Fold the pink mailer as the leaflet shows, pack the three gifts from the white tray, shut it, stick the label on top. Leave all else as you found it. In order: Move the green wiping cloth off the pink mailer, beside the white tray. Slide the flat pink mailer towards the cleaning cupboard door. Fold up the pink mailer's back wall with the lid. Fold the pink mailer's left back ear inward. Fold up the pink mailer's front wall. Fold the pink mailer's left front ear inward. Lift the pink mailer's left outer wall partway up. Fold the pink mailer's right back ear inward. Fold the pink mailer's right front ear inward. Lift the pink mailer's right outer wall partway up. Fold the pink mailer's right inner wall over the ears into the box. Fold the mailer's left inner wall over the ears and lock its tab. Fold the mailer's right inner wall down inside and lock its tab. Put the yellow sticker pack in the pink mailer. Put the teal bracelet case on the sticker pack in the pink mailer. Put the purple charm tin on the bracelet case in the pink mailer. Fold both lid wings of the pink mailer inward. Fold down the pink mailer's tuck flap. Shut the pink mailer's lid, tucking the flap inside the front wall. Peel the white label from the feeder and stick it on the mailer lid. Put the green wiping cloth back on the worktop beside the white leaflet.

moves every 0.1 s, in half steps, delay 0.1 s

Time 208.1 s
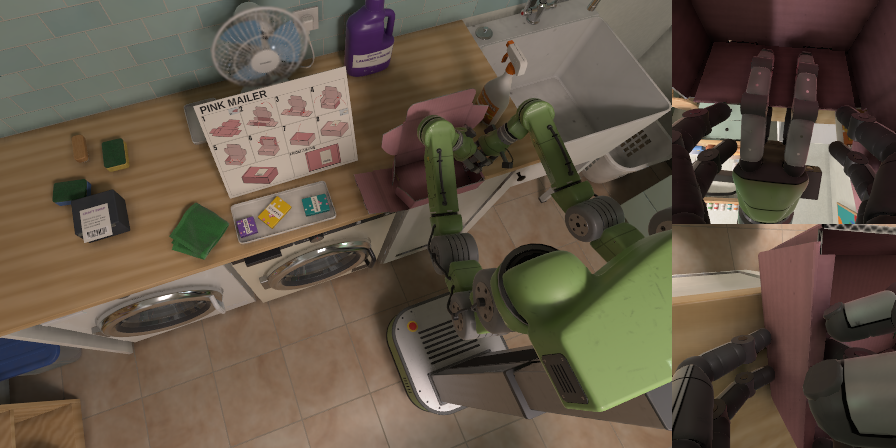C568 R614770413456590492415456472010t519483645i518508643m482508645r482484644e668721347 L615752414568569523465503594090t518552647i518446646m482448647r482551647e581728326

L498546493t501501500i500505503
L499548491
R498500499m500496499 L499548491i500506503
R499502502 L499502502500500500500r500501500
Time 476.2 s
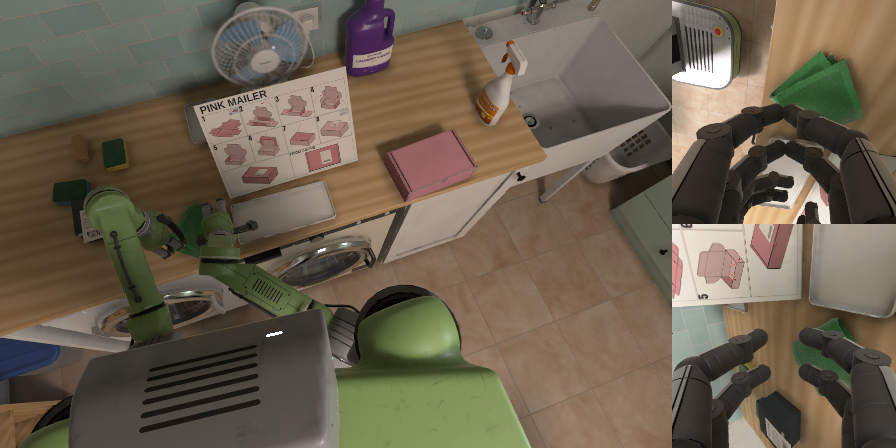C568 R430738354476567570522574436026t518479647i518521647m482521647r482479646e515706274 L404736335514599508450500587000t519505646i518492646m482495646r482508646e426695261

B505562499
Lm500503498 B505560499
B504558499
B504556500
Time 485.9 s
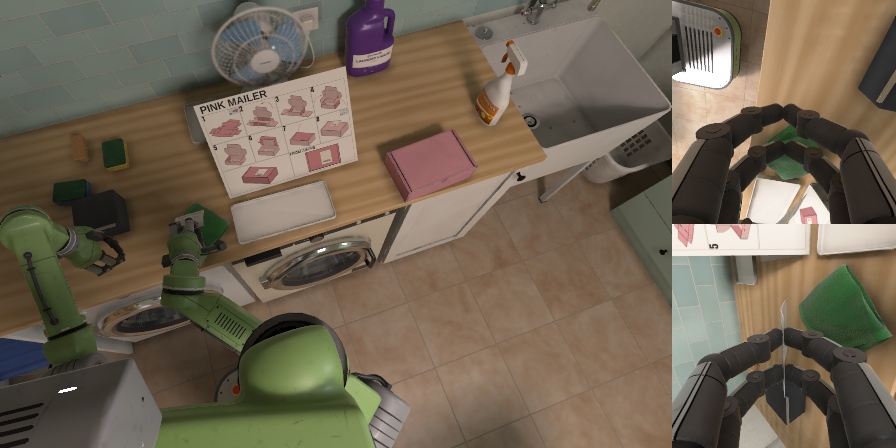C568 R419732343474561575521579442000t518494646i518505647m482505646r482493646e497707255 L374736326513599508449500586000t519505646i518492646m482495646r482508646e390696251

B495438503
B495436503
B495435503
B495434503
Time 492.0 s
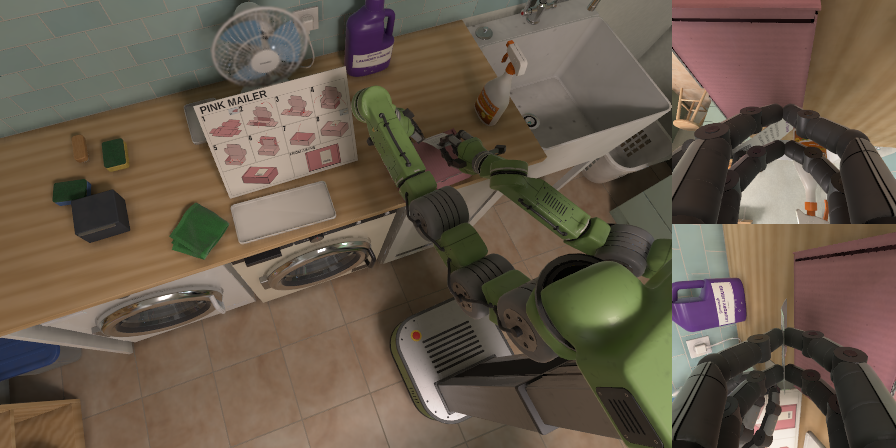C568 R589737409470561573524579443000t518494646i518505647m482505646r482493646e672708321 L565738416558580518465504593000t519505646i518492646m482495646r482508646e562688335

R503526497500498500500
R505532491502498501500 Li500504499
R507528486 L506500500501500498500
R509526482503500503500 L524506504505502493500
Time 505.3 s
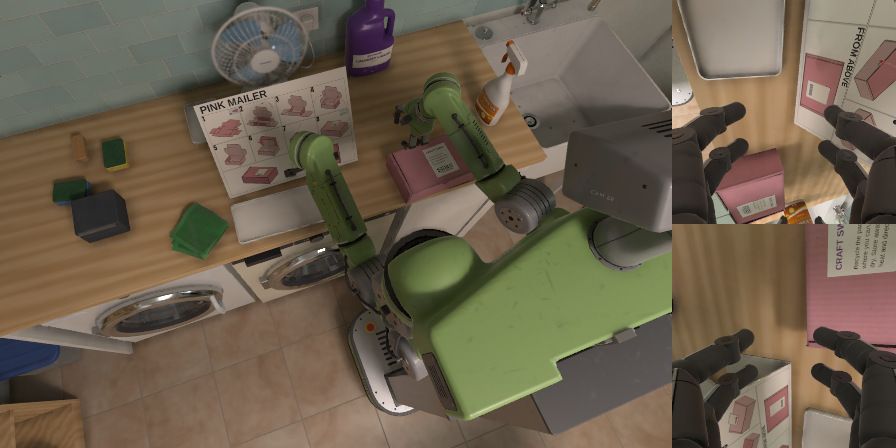C568 R559733419489595529532531411050t518467647i518533647m482533647r482467647e613696343 L502735388512593536468469590082t518550648i518452649m482452648r482549649e530706303

Lt500531482m500465482
hold
Lt500509493
hold
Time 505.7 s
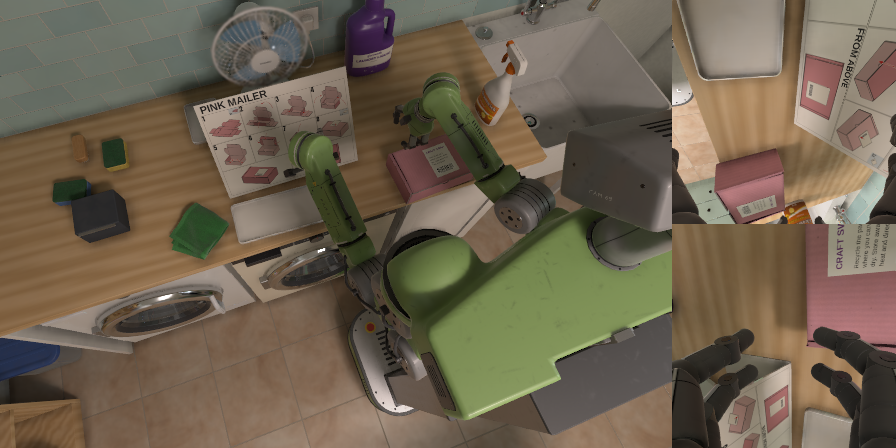C568 R559733418489595529532531411050t518467647i518533647m482533647r482467647e613696343 L502735388512592536468469590126t518594634i518399630m482400630r482601630e530706303

hold
R523496502498500499500 L492500493499492497500t500496503i500504503m500505503r500496503
R547494506496500499500e513512505 L483500488496484494500t500490507i500511506m500506503r500489506e498496499
R562494509494500498500 L476500485492476493500t500490507i500511506m500506503r500489506
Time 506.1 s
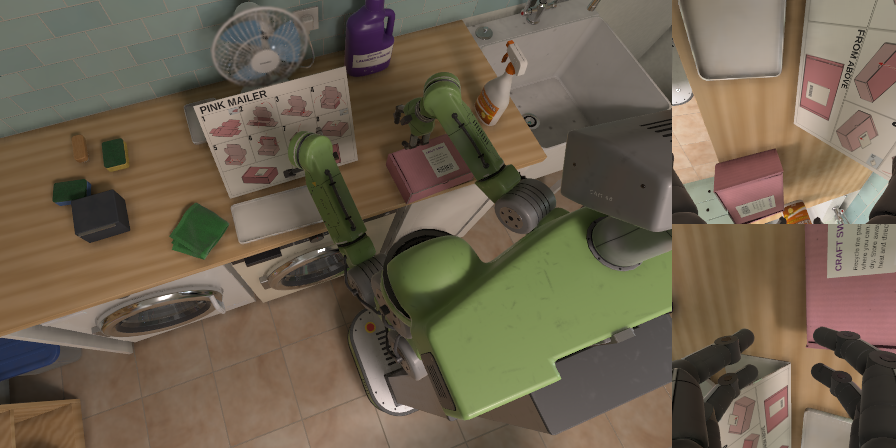C568 R561733419489595529532531410050t518467647i518533647m482533647r482467647e614696343 L501735388512593536466470589126t518600628i518398629m482400630r482602630e530706303

R569494509494500498500 L468500482491468490500i500504502m500506503r500497501
R571492510494500498500 L465500479491466490500t501500500i500499500m500501501r500501499
R571494510492500497500 L466504477491466490500t500495503i500508504m500509505r500493504
R571492510493500495500 L465502479490464492500t500500501i500502501m500502501r500498501
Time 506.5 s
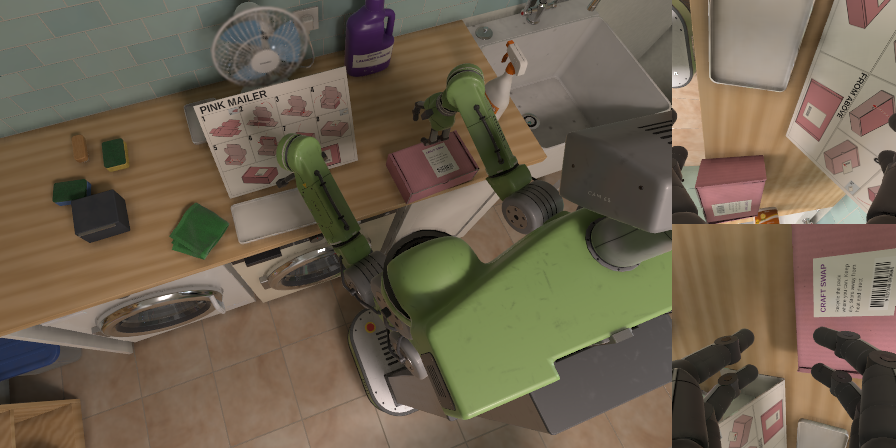C568 R575732421490596525532527409050t518467647i518533647m482533647r482467647e619697343 L495736384511594533445478581126t518591635i518407634m482408634r482593634e528704304

R569492509493500495500 L463502478490464492500t500496503i500508504m500509505r500491505
R569492509494500498500 L463500478490466492500t500501499i500498499m500497499r500501499
R569494508494500498500 L465502479490466492500m500497499r500502499
R569492508493500495500 L464502481492464493500t500502499
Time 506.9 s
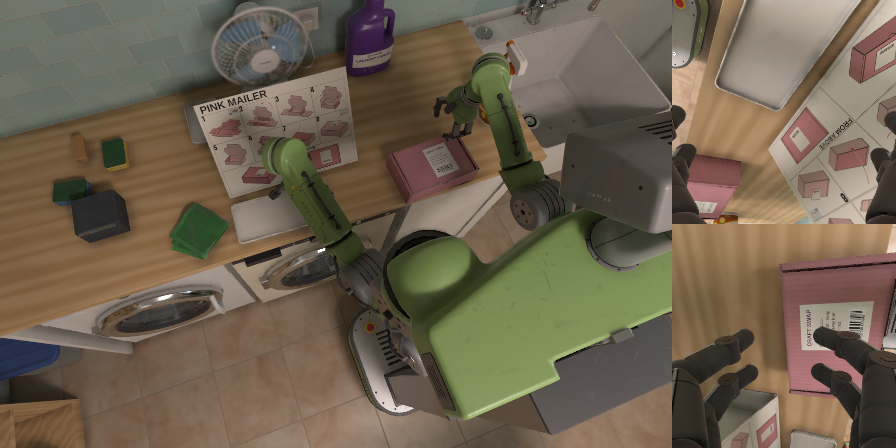C568 R590730423492598520533521408050t518467647i518533647m482533647r482467647e623695344 L486737380509596528424489564126t518588637i518413638m482414638r482587638e525701304

R571492510493500495500 L465502479492464493500
R569492509494500498500 L465500479491464495500
R567494509494502498500 L465500479491464495500
R559494508495502496500 L465502479491464495500
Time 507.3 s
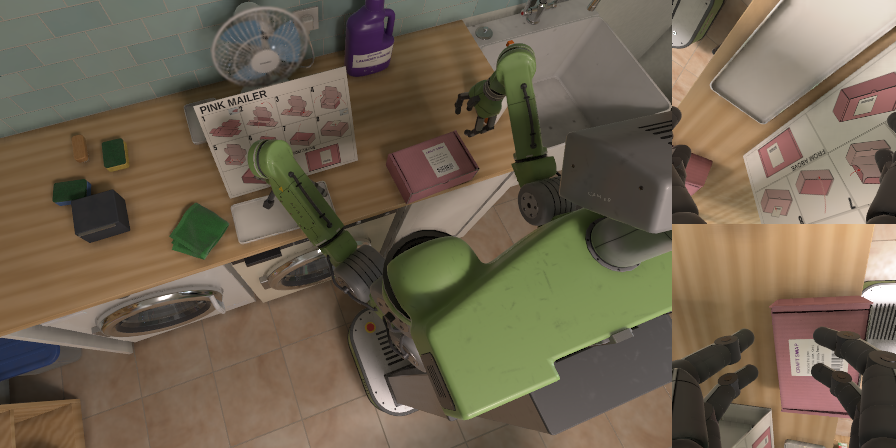C568 R605729426494599515533516407050t518467647i518533647m482533647r482467647e626693346 L478737376508597524409497542126t518591636i518410636m482410636r482590636e523699305

R547494506495500496500 L465502479491466495500
R527496503 L463502478491466495500
L463502478493464495500
Re496534511 L463502478493464495500e480504508
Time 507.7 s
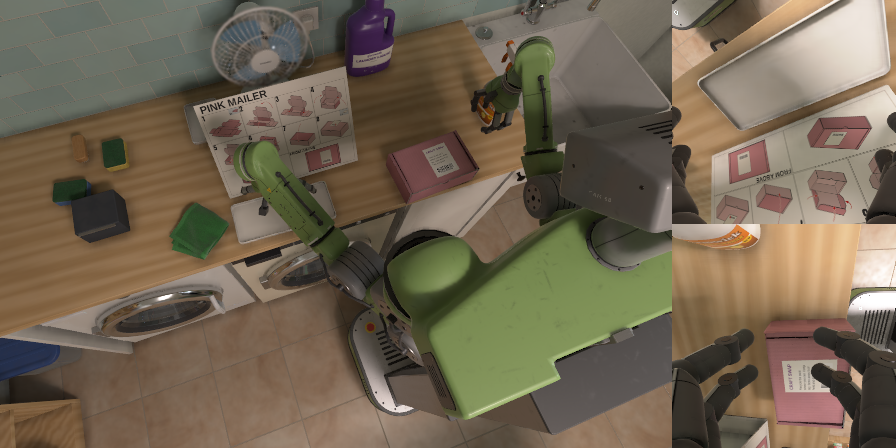C568 R615728427495599511533512407050t518467647i518533647m482533647r482467647e628692348 L470738371506598519401503516126t518590636i518410636m482410636r482590636e519696306

R499500496 L465502479491464497500
L465502479492464497500
L465502479492464497500
L465502479492464497500
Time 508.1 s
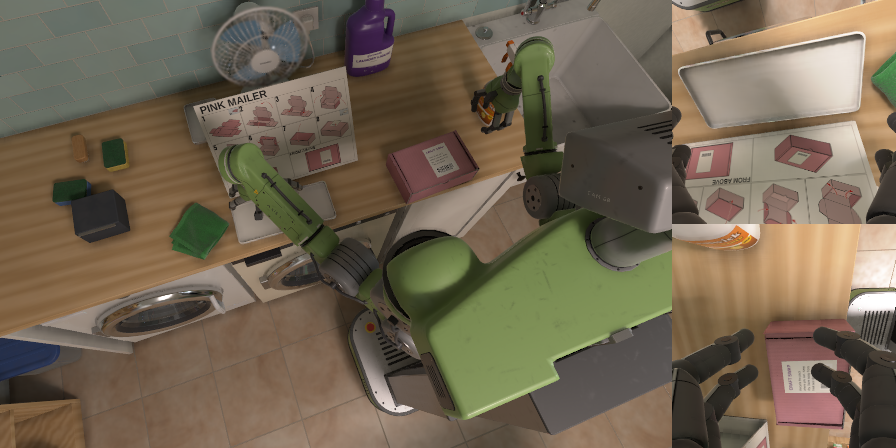C568 R615728427496599512533512407050t518467647i518533647m482533647r482467647e628692348 L462739367505599515401507488126t518590636i518410636m482410636r482590636e515695308

L465500479492464499500
L465500479492464499500
L464502481494464500500
L460506480494464500500
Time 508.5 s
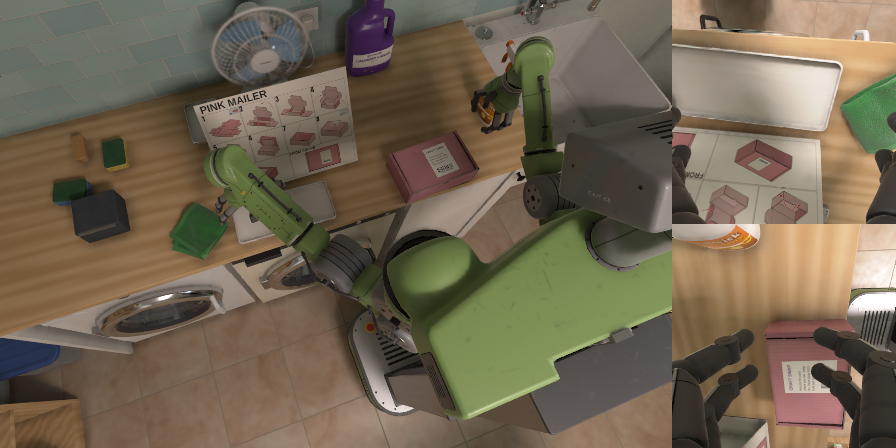C568 R615728427496599512533512407050t518467647i518533647m482533647r482467647e628692348 L454739363503599510408507461126t518590636i518410636m482410636r482590636e511693309

L454508480494462500500
L440516483494464500500
L426526487494464500500
L413536488495466502500
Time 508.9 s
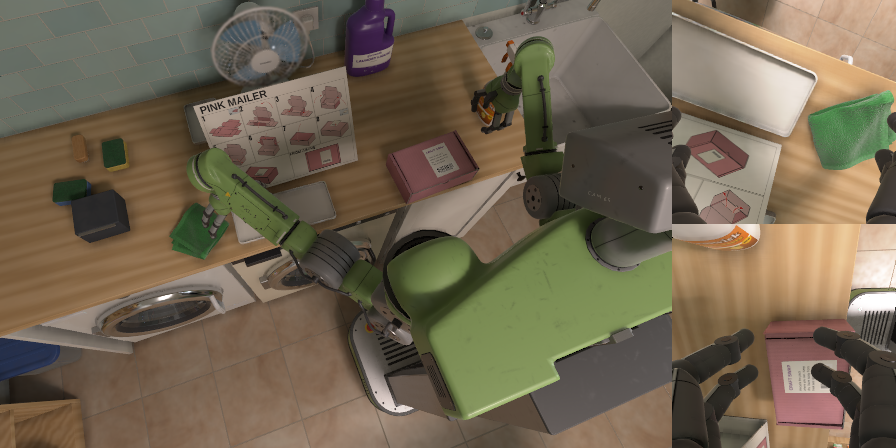C568 R615728427496599512533512407050t518467647i518533647m482533647r482467647e628692348 L443742359502600506423505437126t518590636i518410636m482410636r482590636e504691311

Re498534512 L405542492495470502500
Re498534512 L406544495497472503500
L411540494496474505500
L431530492496478505500
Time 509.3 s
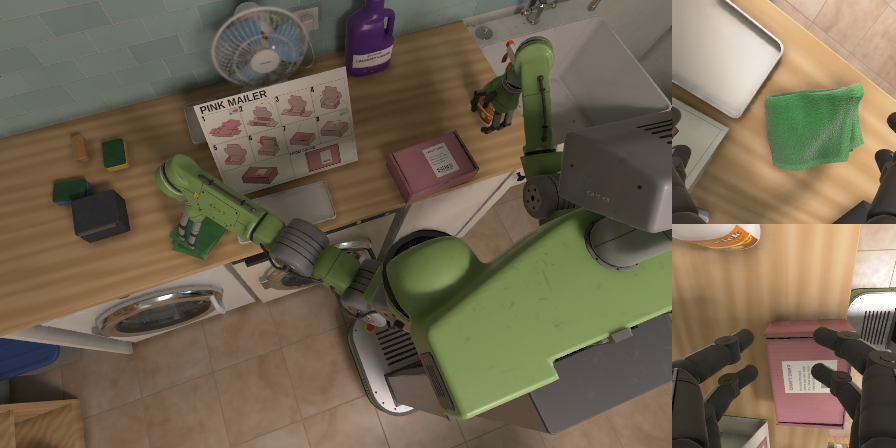C568 R615728427496599512533512407050t518467647i518533647m482533647r482467647e628692348 L423751357502600502440503420126t518590636i518410636m482410636r482590636e488688316

L455520497499486504500
L477510498
L496500501501498503500
hold
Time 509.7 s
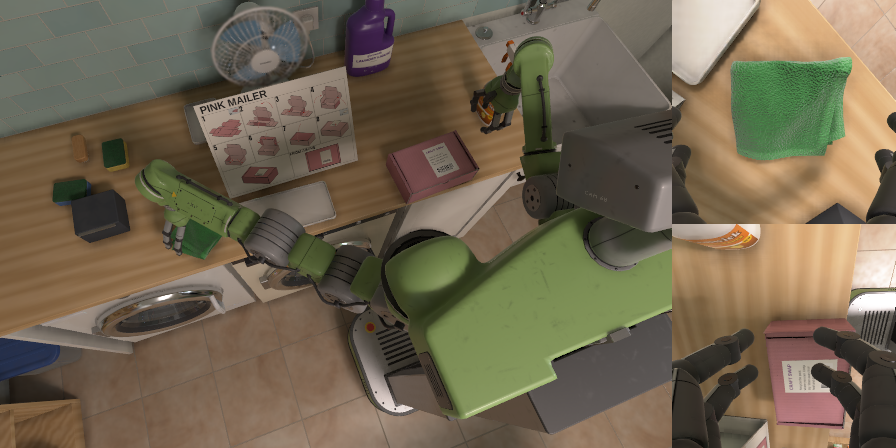C568 R615728427496599512533512407050t518467647i518533647m482533647r482467647e628692348 L411757356501600500450500413126t518590636i518410636m482410636r482590636e478684319

L504498499
hold
hold
R502500501
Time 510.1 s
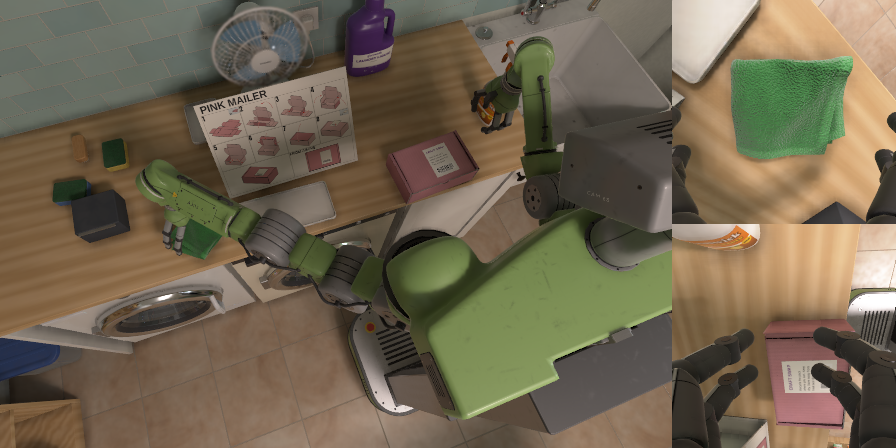C568 R615728427496599512533512407050t518467647i518533647m482533647r482467647e628692348 L411757356500600500450500413126t518590636i518410636m482410636r482590636e478685319

R502500501 L502498501
hold
R503498499
hold
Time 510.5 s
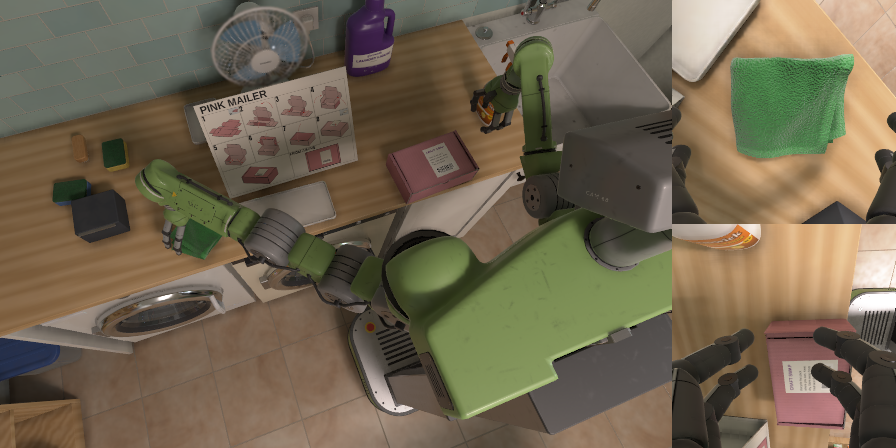C568 R615728427496599512533512407050t518467647i518533647m482533647r482467647e628692348 L411757357500600500450500413126t518590636i518410636m482410636r482590636e478685319

hold
L501514498t500499501i500501501m500501501r500499501
L499532497
R503500499 L499540497
L498540499
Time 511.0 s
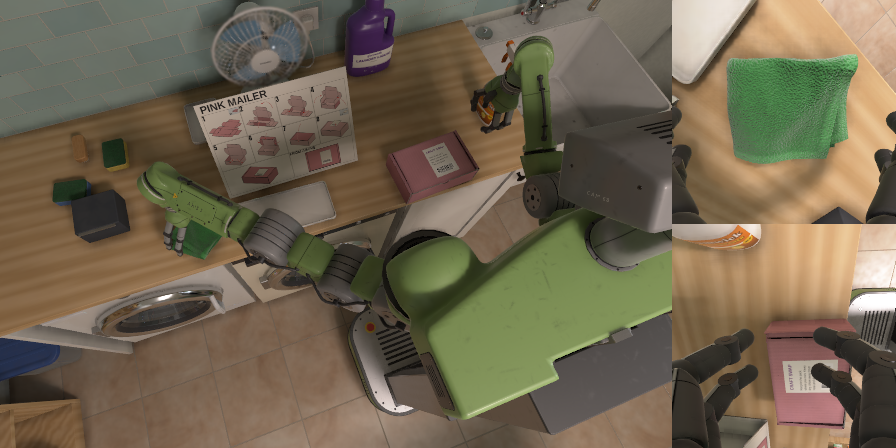C568 R615728427496599512533512407050t518467647i518533647m482533647r482467647e628692348 L410760357500600500450500413126t518590637i518411637m482410637r482590636e477686320

L498538499
L500532500
L503526499
L503522497
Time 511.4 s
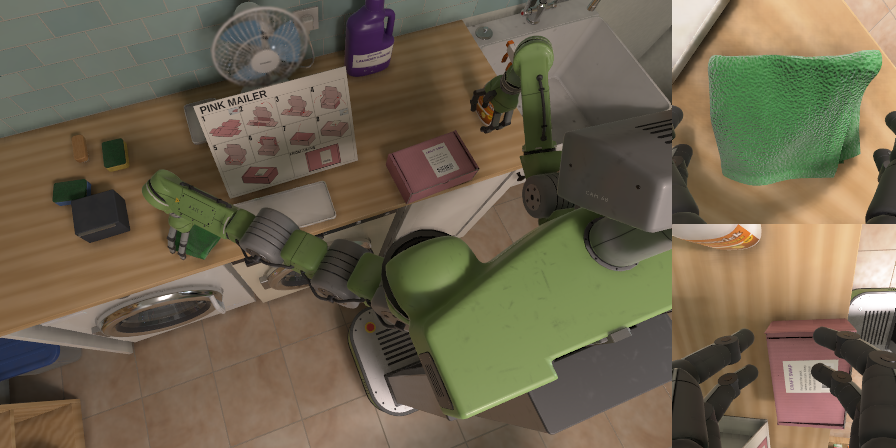C568 R614728428496599512533512407050t518467647i518533647m482533647r482467647e628692348 L409769357501600500450500413126t518589637i518411637m482411637r482589637e475687321

L503512497
hold
Le507512498
Lt500497502i500503502m500505503r500496502
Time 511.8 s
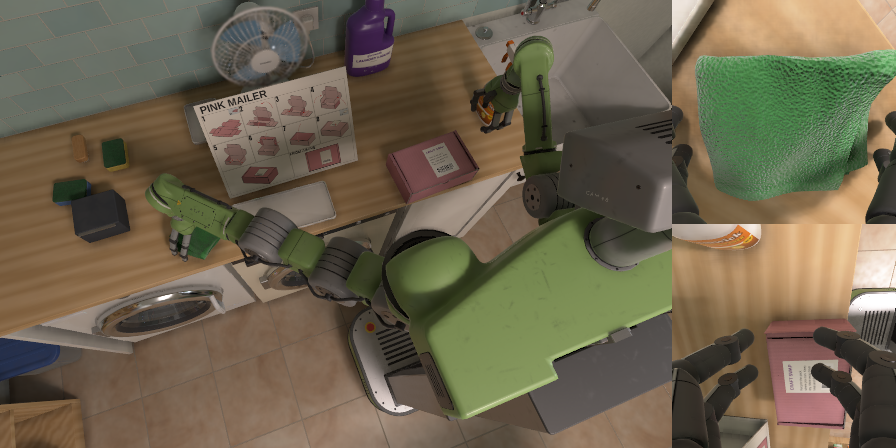C568 R615728427496599512533512407050t518467647i518533647m482533647r482467647e628692348 L409773357500600500450500413126t518589637i518411637m482411637r482589637e475688321

Lt500491506i500509506m500511507r500491506
Lt500488508i500512508m500514509r500488508
Lt500489507i500512507m500513507r500489507
Lt500490505i500512505m500513504r500488505
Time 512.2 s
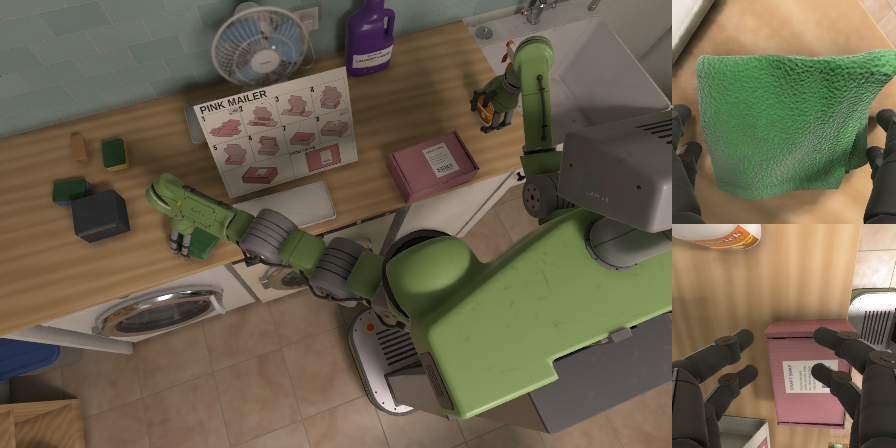C568 R615728427496599512533512407050t518467647i518533647m482533647r482467647e628692348 L409773357500600500450500413126t518582642i518418642m482419643r482582642e475688321

Lt500492502i500512502m500513501r500488503
Lt500493501i500510501m500512500r500489502
Lt500495500i500512500m500511500r500489501
L504498499t500495500i500512500m500512500r500487500
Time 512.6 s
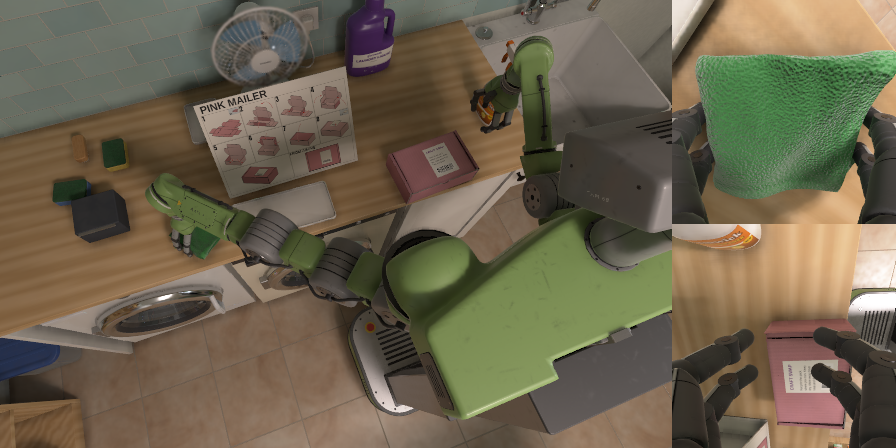C568 R615728427496599512533512407050t518467647i518533647m482533647r482467647e628692348 L409772357500600500450500413121t518570647i518433647m482436647r482569646e475688321

Lt500492500i500512500m500512500r500488500
Lt500491500i500512500m500511500r500488500
Lt500491500i500512500m500512500r500488500
Lt500491500i500512500m500512500r500487500
